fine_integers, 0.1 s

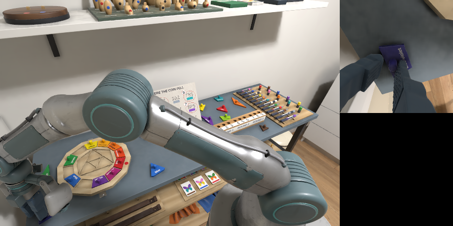R 570 414 844, -9 6 -99, -86 -50 5, 22. Base. Camera 68 364 1467, 53 -61 -59, -75 -66 1
57049,41356,84436,-27061,15647,1717,2194,0,0,0

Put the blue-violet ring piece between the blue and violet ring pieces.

57030,41303,84208,-27045,15644,1706,2194,4,8,0
